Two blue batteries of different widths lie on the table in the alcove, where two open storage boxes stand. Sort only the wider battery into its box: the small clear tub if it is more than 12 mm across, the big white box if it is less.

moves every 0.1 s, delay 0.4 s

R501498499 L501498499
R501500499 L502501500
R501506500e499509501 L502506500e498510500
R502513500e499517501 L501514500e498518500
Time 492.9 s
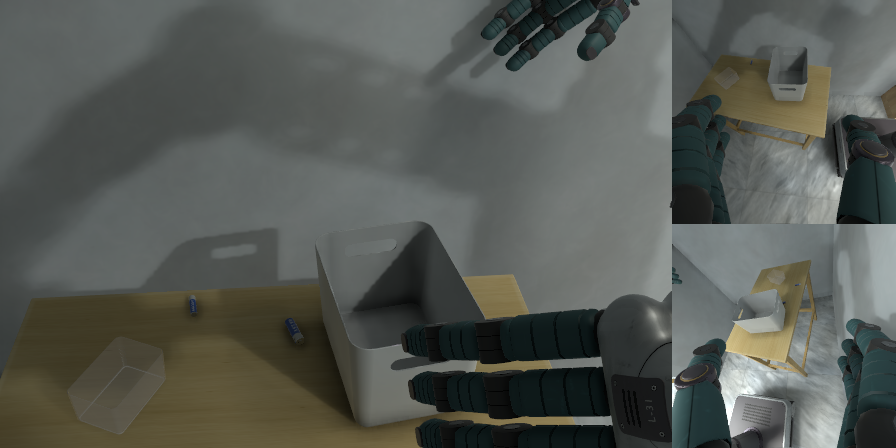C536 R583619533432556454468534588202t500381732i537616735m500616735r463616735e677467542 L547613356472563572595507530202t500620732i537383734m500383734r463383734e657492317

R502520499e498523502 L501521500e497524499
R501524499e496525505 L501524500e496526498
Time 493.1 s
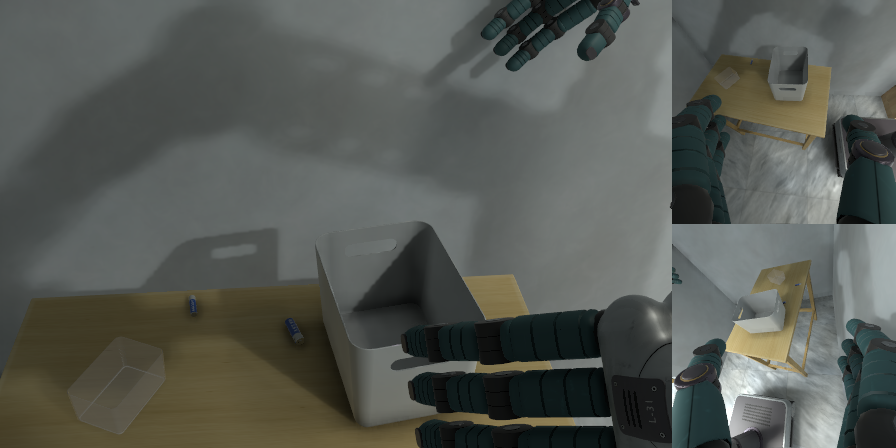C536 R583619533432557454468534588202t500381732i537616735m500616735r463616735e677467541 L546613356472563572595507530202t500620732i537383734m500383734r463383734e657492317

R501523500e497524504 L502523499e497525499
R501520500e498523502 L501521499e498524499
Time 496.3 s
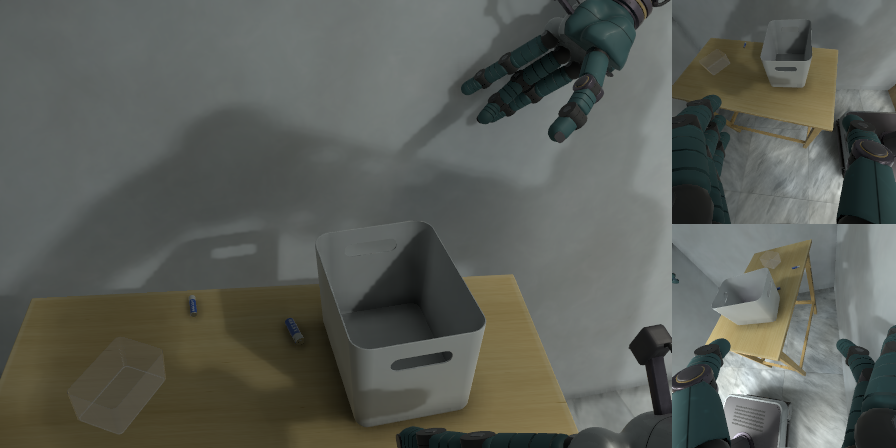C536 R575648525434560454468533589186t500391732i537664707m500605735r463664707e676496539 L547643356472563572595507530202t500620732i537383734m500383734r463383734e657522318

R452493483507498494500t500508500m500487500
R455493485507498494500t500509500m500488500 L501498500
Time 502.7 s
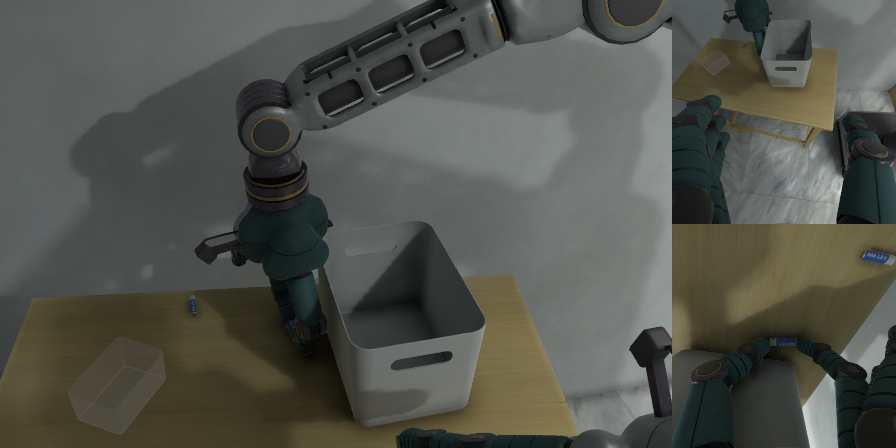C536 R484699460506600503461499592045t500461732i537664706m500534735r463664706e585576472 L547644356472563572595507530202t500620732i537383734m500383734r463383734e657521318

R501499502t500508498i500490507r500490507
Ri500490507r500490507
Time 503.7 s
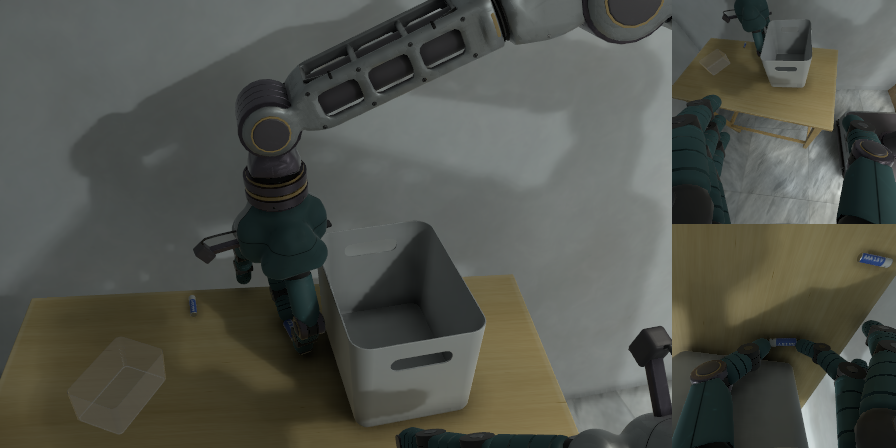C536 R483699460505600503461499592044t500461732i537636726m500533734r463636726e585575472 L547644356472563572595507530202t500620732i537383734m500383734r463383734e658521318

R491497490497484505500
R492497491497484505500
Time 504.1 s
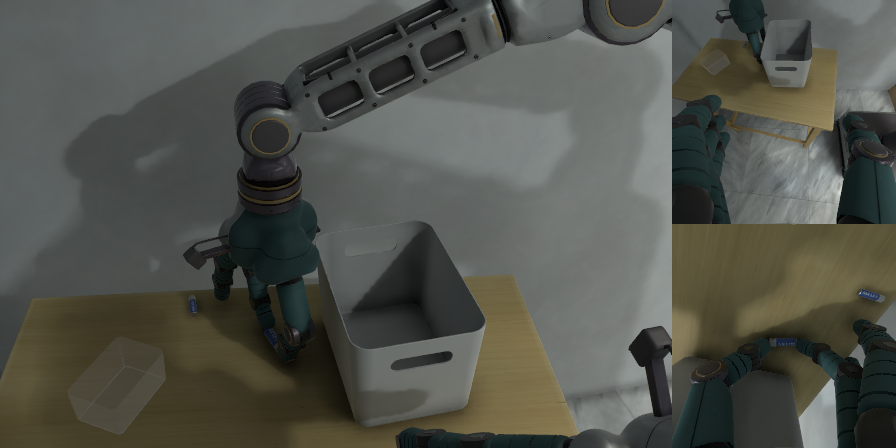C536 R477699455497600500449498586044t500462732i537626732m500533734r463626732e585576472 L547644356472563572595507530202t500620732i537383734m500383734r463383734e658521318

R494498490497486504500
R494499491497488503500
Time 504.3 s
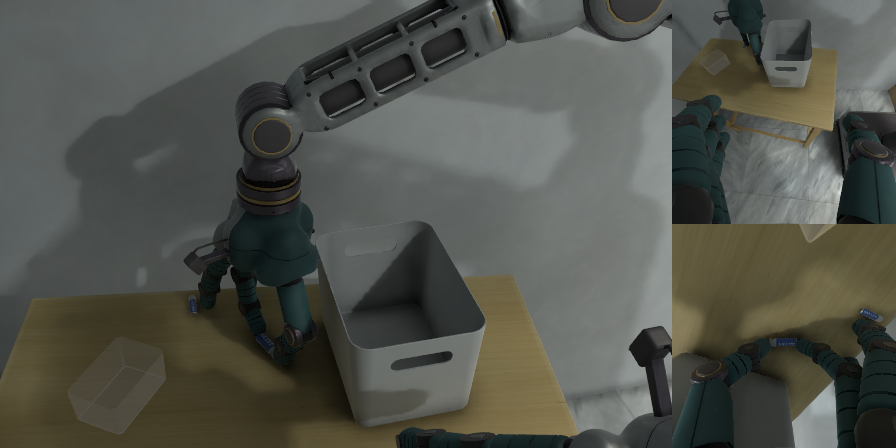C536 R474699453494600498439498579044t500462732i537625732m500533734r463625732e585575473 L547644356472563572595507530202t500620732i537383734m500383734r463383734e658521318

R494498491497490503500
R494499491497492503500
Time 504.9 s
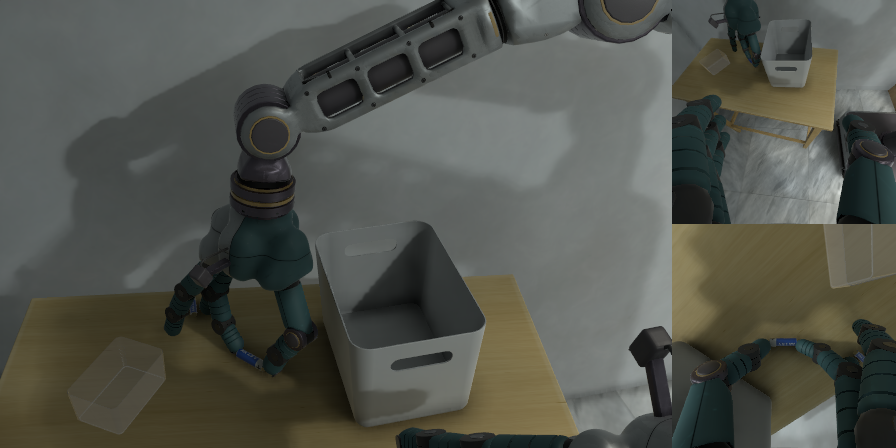C536 R469699445489599489418497557044t500462732i537625732m500533734r463625732e584577475 L547644356472563572595507530202t500620732i537383734m500383734r463383734e658521318

R501500500
hold
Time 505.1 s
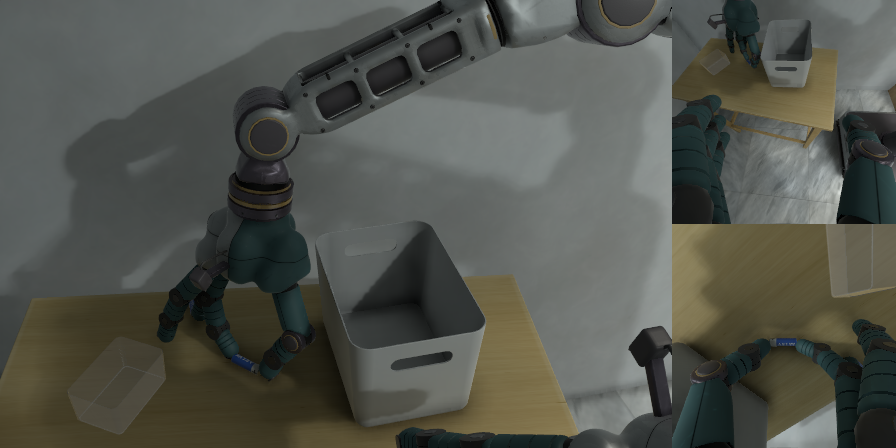C536 R468699444488598487416497554043t500462731i537625732m500533734r463625732e584579475 L547644356472563572595507530202t500620732i537383734m500383734r463383734e658521318

hold
R502499498
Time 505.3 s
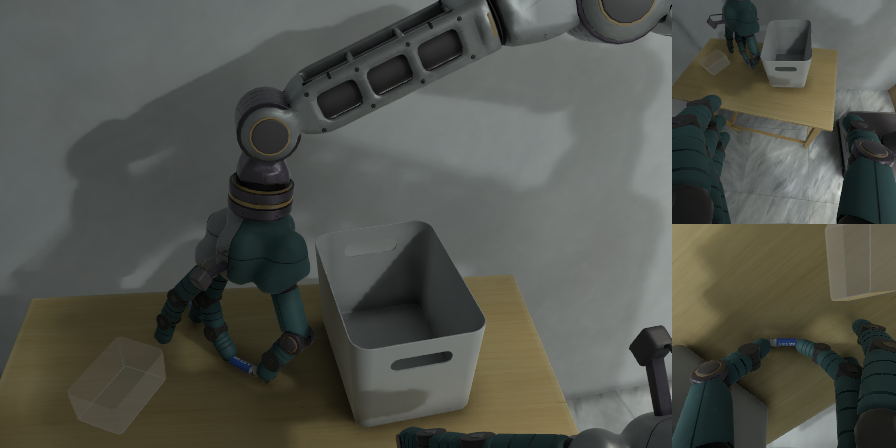C536 R468699443487598486416497554043t500462731i537625732m500533734r463625732e584578476 L547643356472563572595507530202t500620732i537383734m500383734r463383734e658521318

R502498495
R502498491
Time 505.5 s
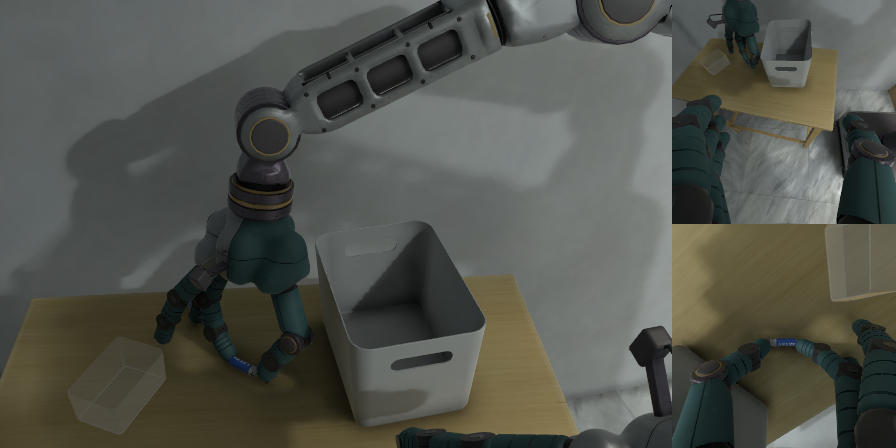C536 R467699443487598486416497554043t500462731i537625732m500533734r463625732e584578476 L547644356472563572595507530202t500620732i537383734m500383734r463383734e658521318

R503498489
R503499489
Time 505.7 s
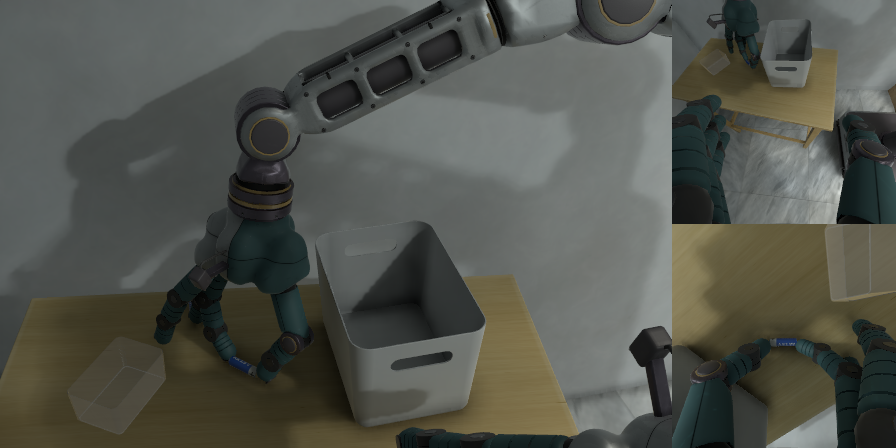C536 R467699443487598485416497554043t500462731i537625732m500533734r463625732e584579476 L547644356472563572595507530202t500620732i537383734m500383734r463383734e658521318

R502500492
hold
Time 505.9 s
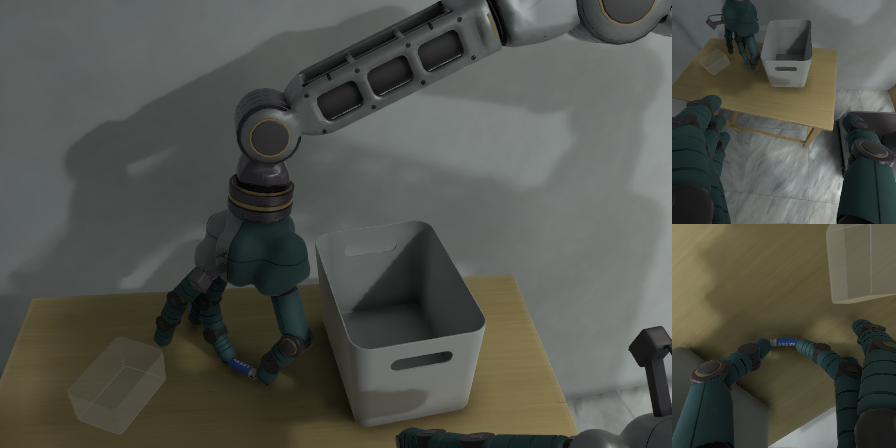C536 R468699442487598485416497554043t500462731i537625732m500533734r463625732e584578475 L547644356472563572595507530202t500620732i537383734m500383734r463383734e658521318

hold
hold
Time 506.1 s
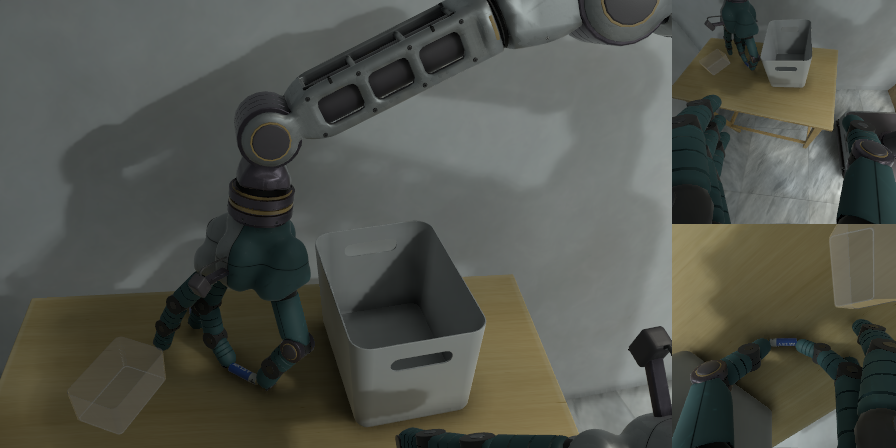C536 R468699439487598486416497555043t500462731i537625732m500533734r463625732e584578474 L547644356472563572595507530202t500620732i537383734m500383734r463383734e658521318

Rt500502501i500501499m500494499r500501499
Rt500479507i500512494m500516505r500512494
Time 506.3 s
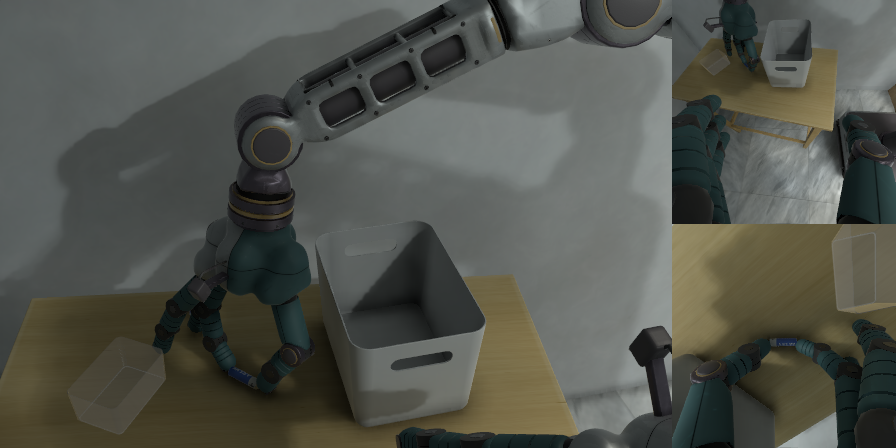C536 R468699438487598486416497555043t500462731i537625732m500534734r463625732e584578473 L547644356472563572595507530202t500620732i537383734m500383734r463383734e658521318

Rt500452509i500522488m500544507r500522488
Rt500437505i500528483m500569502r500528483
Rt500442500i500525482m500563496r500525482
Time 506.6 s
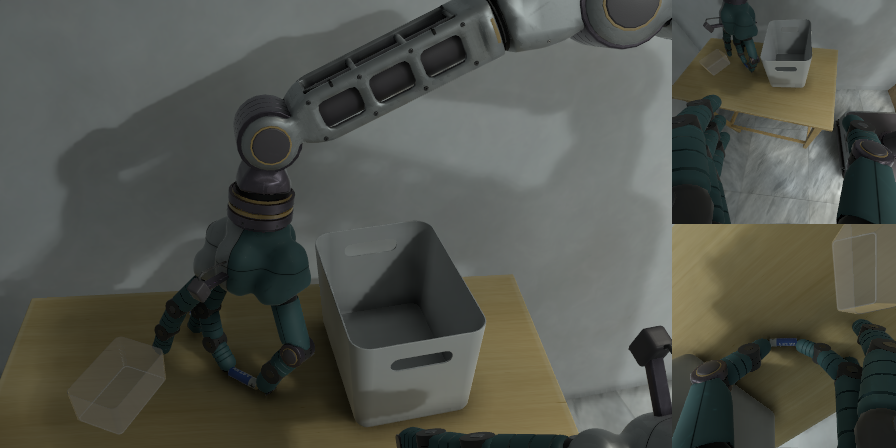C536 R468699438487598486416497555043t500462731i537625732m500534734r463625732e584579473 L547644356472563572595507530202t500620732i537383734m500383734r463383734e657521318

Rt500458494i500518486m500540493r500518486
Rt500473493m500519495
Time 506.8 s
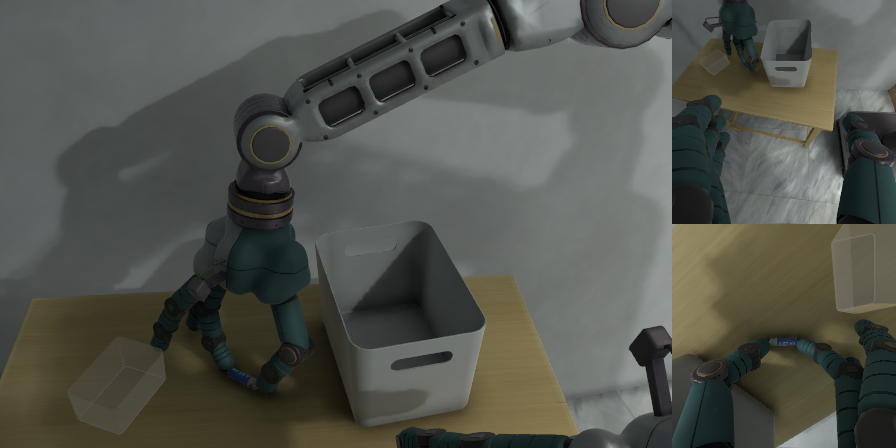C536 R468698438487598485416497555056t500457734i537632729m500541738r463632729e584579473 L547644356472563572595507530202t500620732i537383734m500383734r463383734e657521318

Rt500477491i500505496r500505496
Rt500481492m500503499
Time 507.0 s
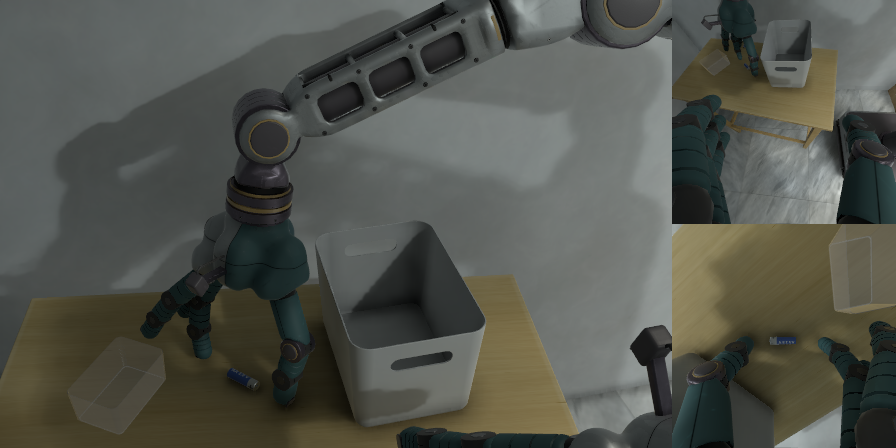C536 R468697438487598485416498555142t500418741i537650718m500588741r463650718e584579473 L547643356472563572595507530202t500620732i537383734m500383734r463383734e657521318

Rt500487493
Rt500500498m500499500
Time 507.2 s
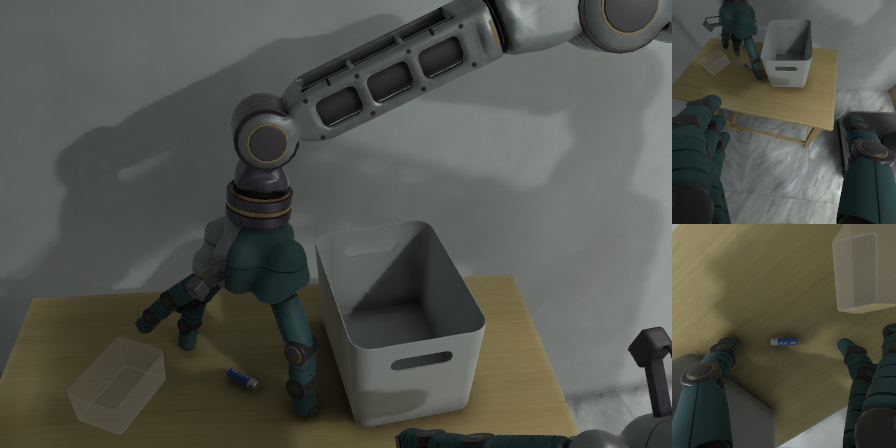C536 R468699437488598485416498555190t500394737i537661709m500612736r463661709e584580473 L546644356472563572595507530202t500620732i537383734m500383734r463383734e657521318

R501492500t500515502m500493500
R501486500500501500500t500519503m500488500
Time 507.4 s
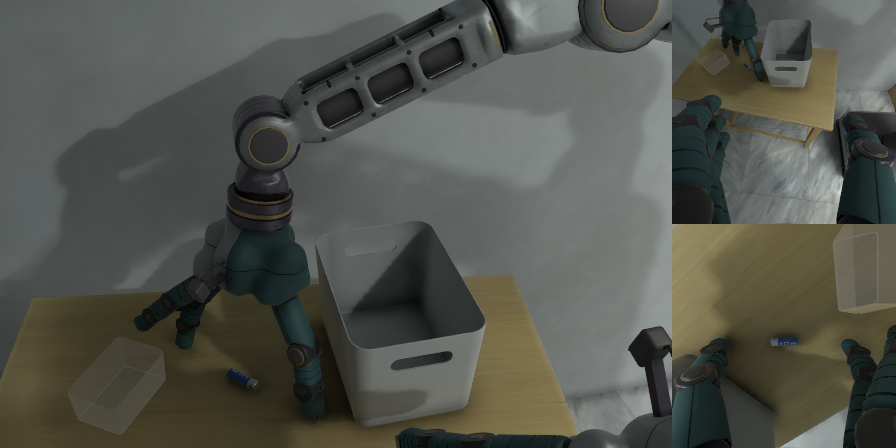C536 R468700437488598485416498555202t500382733i537664707m500616735r463664707e584580473 L547644356472563572595507530202t500620732i537383734m500383734r463383734e657521318

R500484501500504500500t500516502m500490499
R501487501500508500500t500510501m500490499
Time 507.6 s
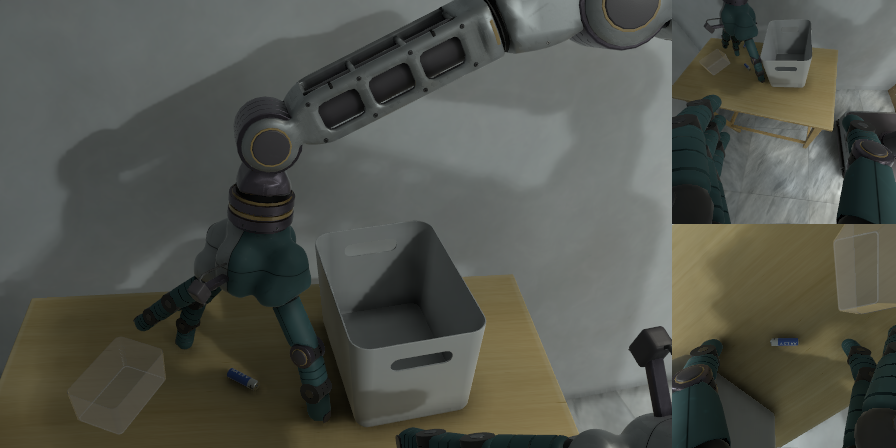C536 R468700437487598485416497555202t500376729i537665706m500617735r463665706e584579473 L547644356472563572595507530202t500620732i537383734m500383734r463383734e658521318

R501491500500511500500t500506500m500489499
R501492500500513500500t500505500m500488500
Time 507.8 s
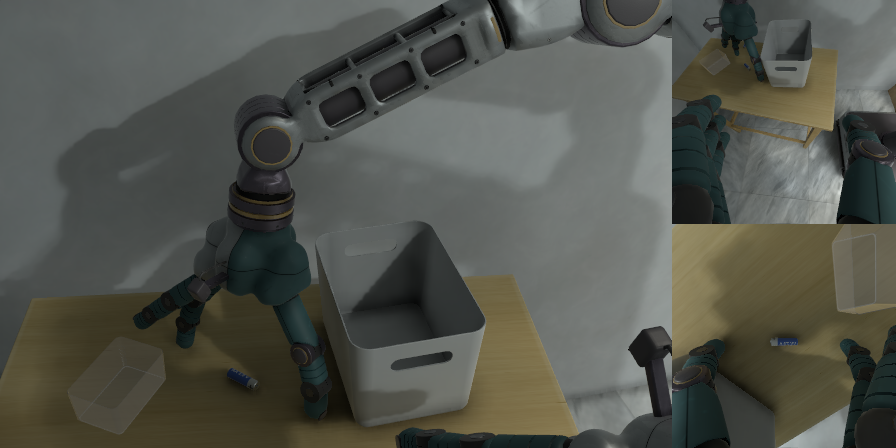C536 R468698437487598486416497555199t500384730i537664706m500611735r463664706e584578473 L547644356472563572595507530202t500620732i537383734m500383734r463383734e658521318

R502493500500514500500t500506500m500488500
R501493500500514501500t500507500m500487500
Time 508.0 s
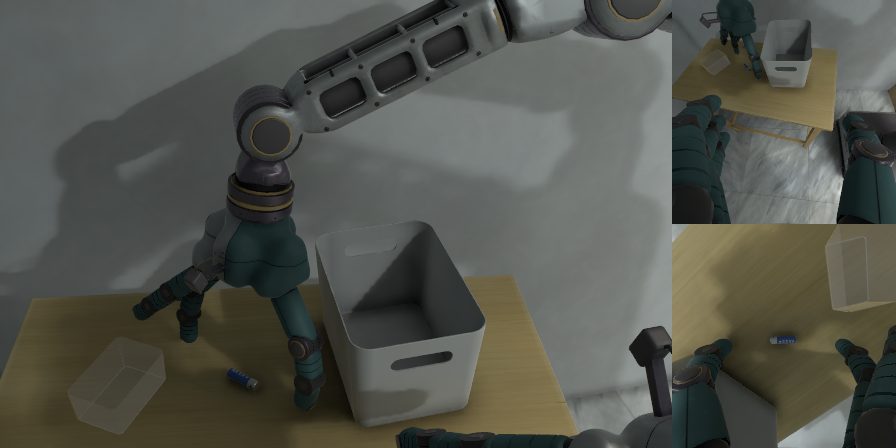C536 R468695438486598486419497558181t500394732i537664706m500604735r463664706e585576473 L547644356472563572595507530202t500620732i537383734m500383734r463383734e658521318

R501493501500514501500t500508500m500488500
R501493500500514501500t500508499m500487500
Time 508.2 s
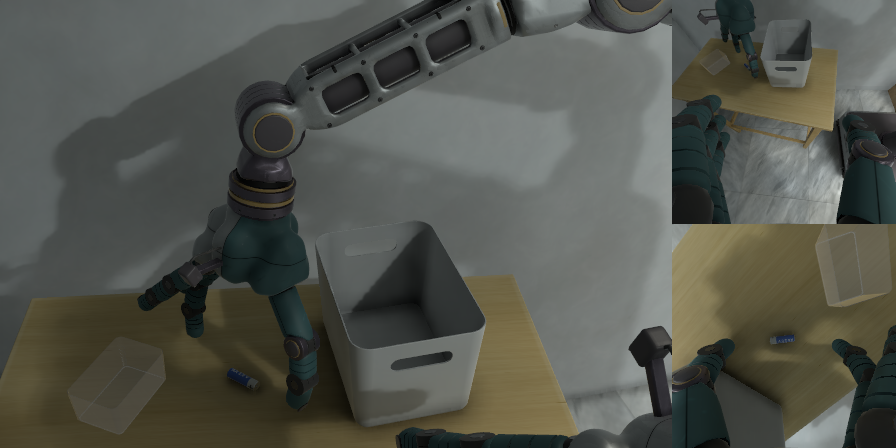C536 R467694438485598487423497564173t500397732i537664706m500598734r463664706e585573472 L547644356472563572595507530202t500620732i537383734m500383734r463383734e658521318

R501494501500514500500t500508499m500487500e501502494
R501494500500514500500t500509500m500487500e500504495
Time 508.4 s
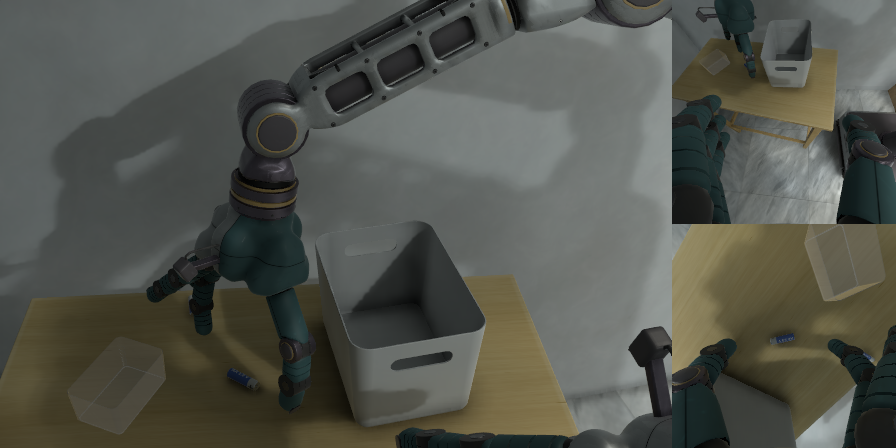C536 R467693438484598489432497574160t500401732i537664706m500589734r463664706e586571471 L547644356472563572595507530202t500620732i537383734m500383734r463383734e658521318

R501494501499514500500t500509500m500488500e500503493
R501494500499514501500t500510500m500488500e499502490
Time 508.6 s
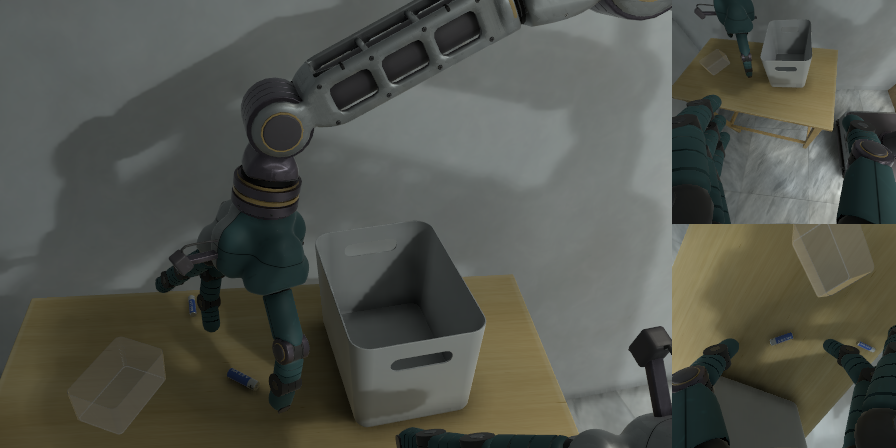C536 R467692438482598490439497579150t500405732i537664706m500583734r463664706e586568470 L547644356472563572595507530202t500620732i537383734m500383734r463383734e658521318

R500493500500514501500t500510500m500488500
R501494500500514500500t500511500m500488500
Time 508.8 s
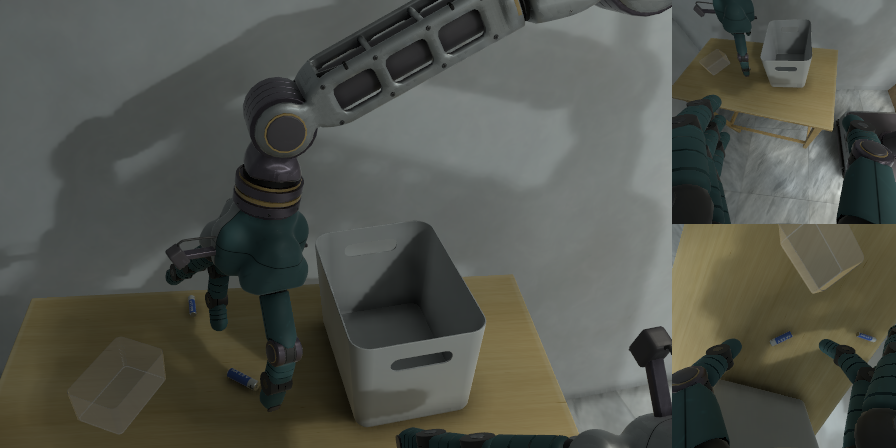C536 R467691438481598492448497585137t500410732i537664706m500575734r463664706e587566469 L547644356472563572595507530202t500620732i537383734m500383734r463383734e657521318

R501494500500514500500t500511500m500488499
R501495501500514500500t500510500m500488492
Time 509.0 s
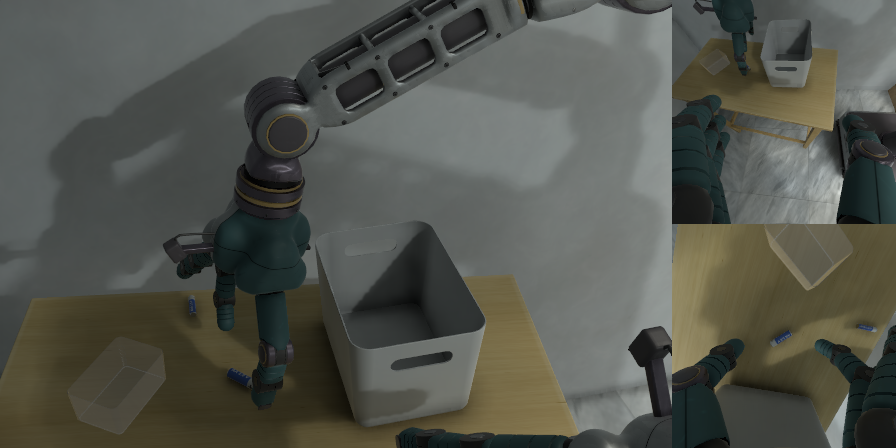C536 R467690438480598494460498592122t500416732i537664706m500566734r463664706e587565468 L547644356472563572595507530202t500620732i537383734m500383734r463383734e657521318

R501494500500514501500t500511500m500489486
R501494500500514501500t500512500m500489479
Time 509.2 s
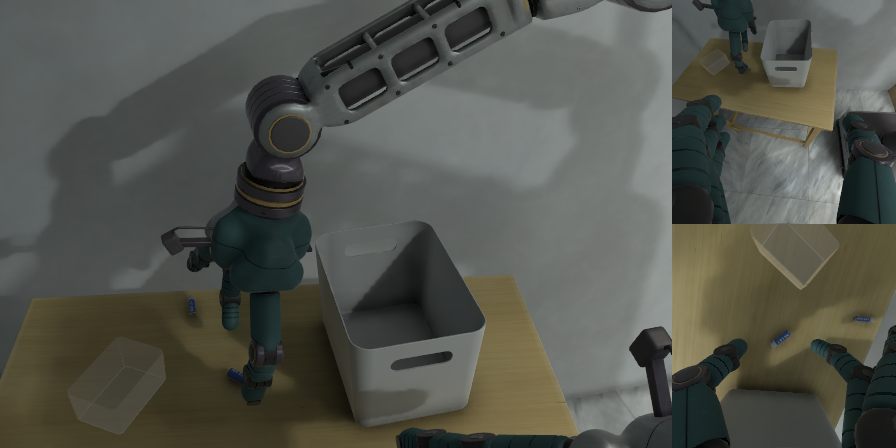C536 R467689438479598496471498596109t500421732i537664706m500558734r463664706e588564466 L547644356472563572595507530202t500620732i537383734m500383734r463383734e658521318

R500493501500513501500t500512500m500489484
R500494501501513500500t500512500m500489491
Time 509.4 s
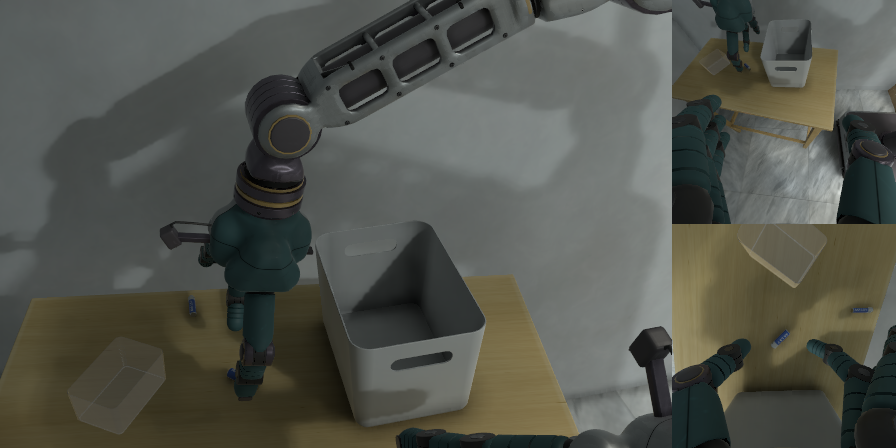C536 R467688438479598498481498598095t500428732i537664706m500551734r463664706e588563464 L547644356472563572595507530202t500620732i537383734m500383734r463383734e658521318

R500494500501512500500t500512495m500490497
R500495500500511500500t500512488m500494499
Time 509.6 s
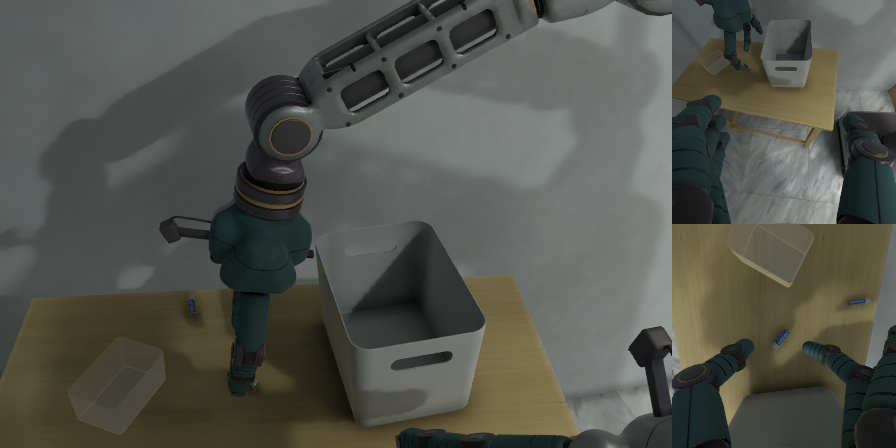C536 R467687438478598500492498600080t500434732i537664706m500542723r463664706e589563462 L547644356472563572595507530202t500620732i537383734m500383734r463383734e658521318

R500496501500509501500t500511484m500496500
R499496501500508501500t500512480
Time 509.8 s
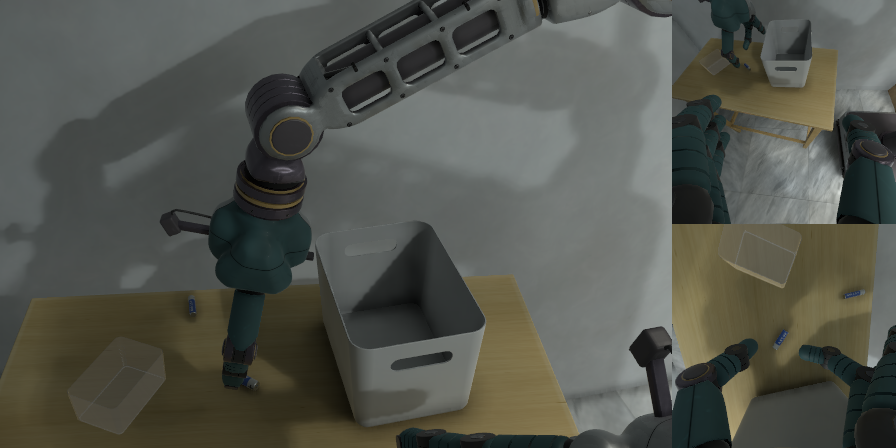C536 R466686438478598502503498600066t500441732i537664706m500535712r463664706e589562460 L547644356472563572595507530202t500620732i537383734m500383734r463383734e658521318

R500496500500506500500t500511486
R499497501500505500500t500509493
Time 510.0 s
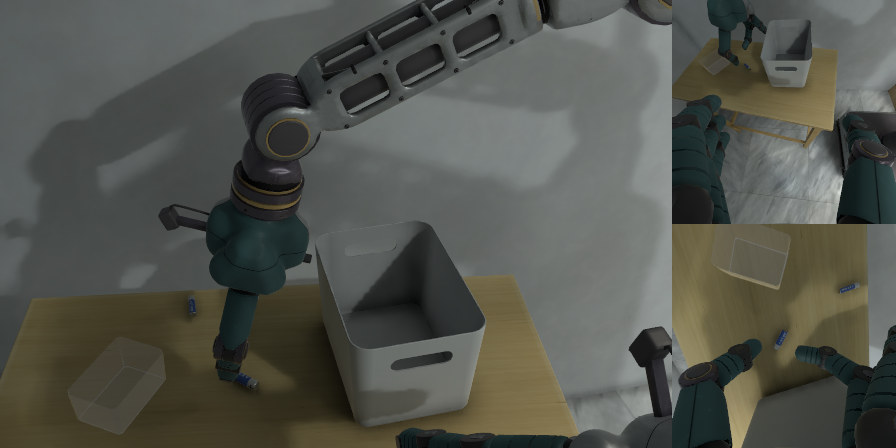C536 R466685438479598505512498599052t500448730i537664706m500529711r463664706e589563457 L547644356472563572595507530202t500620732i537383734m500383734r463383734e658521318

Rt500506499
R501499501500501500500t500505501
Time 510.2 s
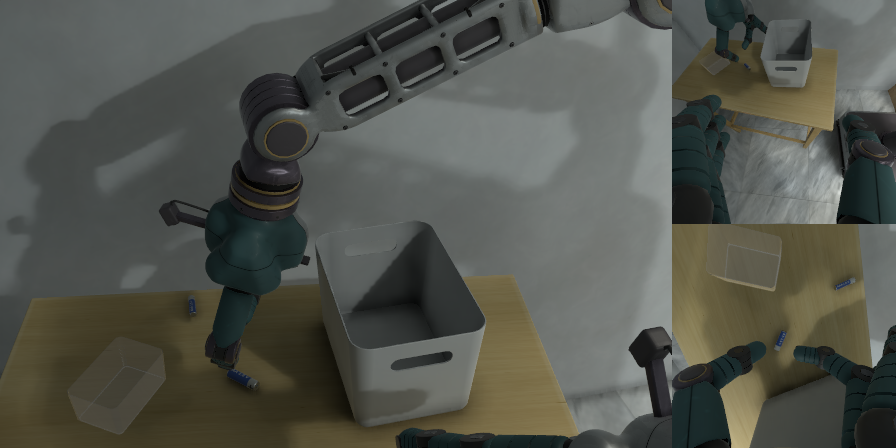C536 R466685438478597506519498598042t500457718i537664706m500527710r463664706e589564456 L547644356472563572595507530202t500620732i537383734m500383734r463383734e658521318

Rt500493504m500499500
Rt500503500m500501500
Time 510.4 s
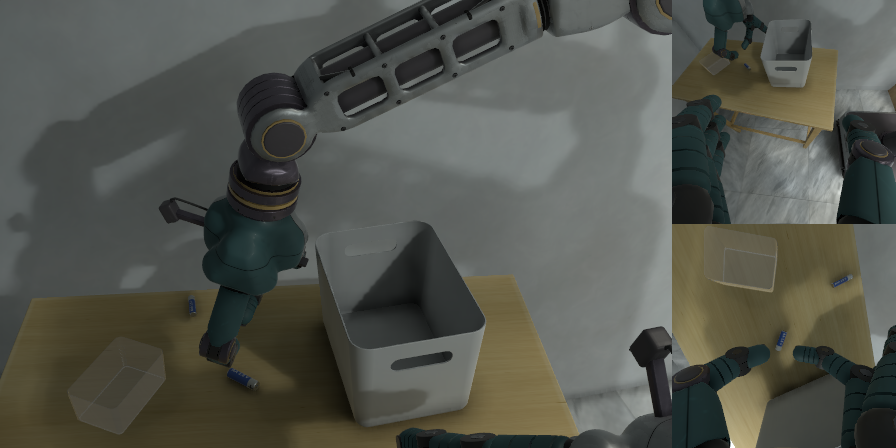C536 R465684438479598507524499597034t500464708i537664706m500526711r463664706e589565455 L547644356472563572595507530202t500620732i537383734m500383734r463383734e658521318

Rm500501500
R501504501
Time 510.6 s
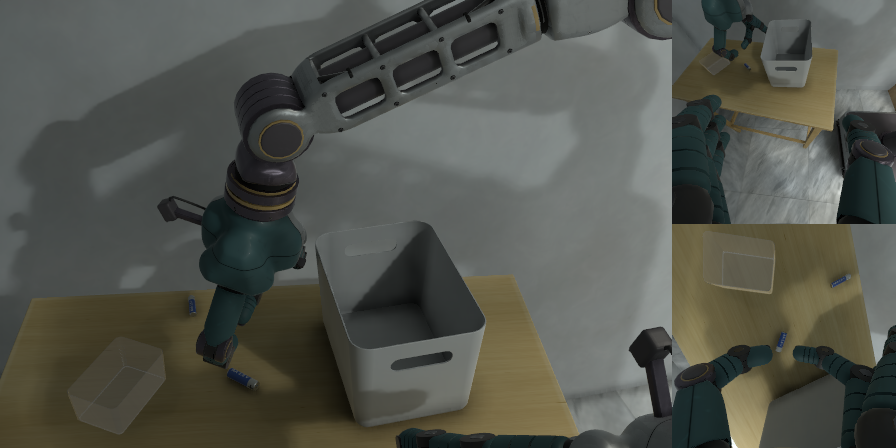C536 R465684438479598507525498597030t500468707i537664706m500526711r463664706e589566455 L547644356472563572595507530202t500620732i537383734m500383734r463383734e658521318

R500512502501500500500
R499521502t500501500
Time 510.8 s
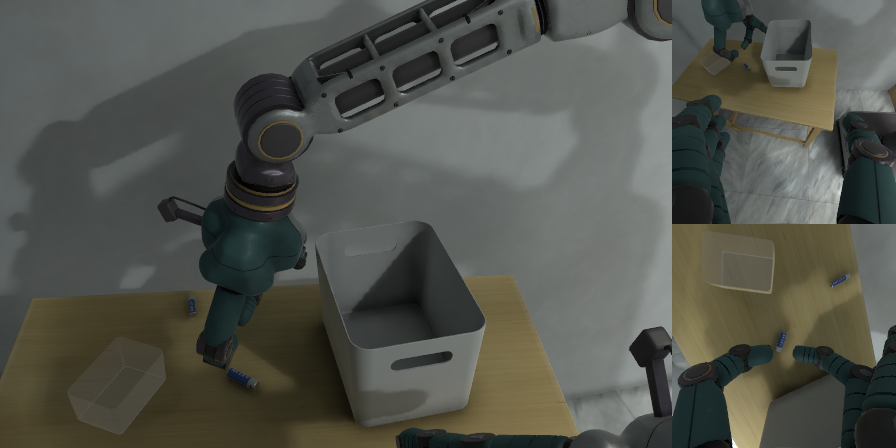C536 R465684438479598507526498597032t500466709i537664706m500526711r463664706e589567455 L547644356472563572595507530202t500620732i537383734m500383734r463383734e658521318

R499526501501501501500
R500528501501501501500m500499500
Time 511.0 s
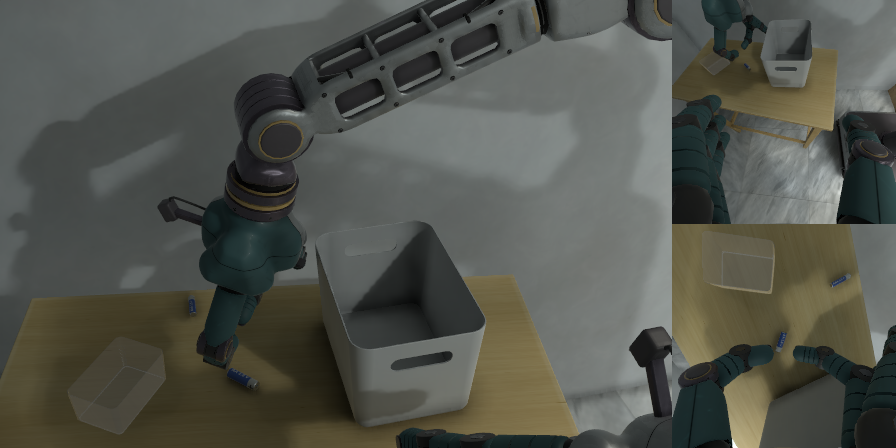C536 R465684438479598507525498597030t500468709i537664706m500527711r463664706e589567455 L547644356472563572595507530202t500620732i537383734m500383734r463383734e658521318

R501526501
R501521502
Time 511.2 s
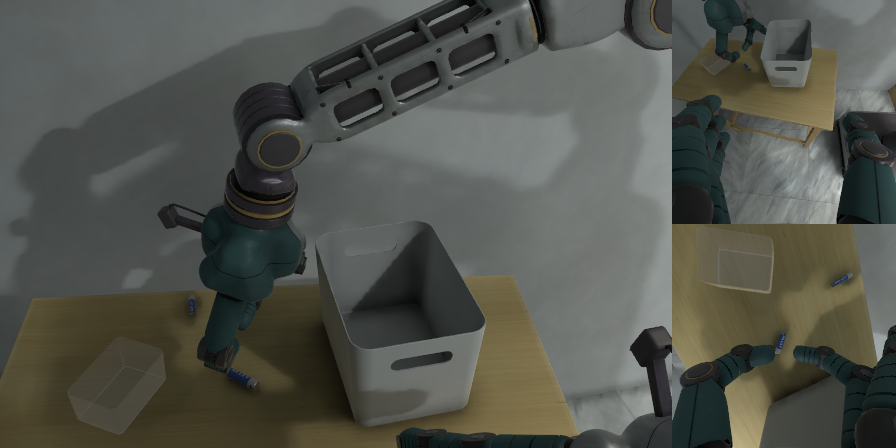C536 R465688438479598508525497597028t500471708i537664706m500527711r463664706e588569454 L547644356472563572595507530202t500620732i537383734m500383734r463383734e658521318

R501518502
R501513501
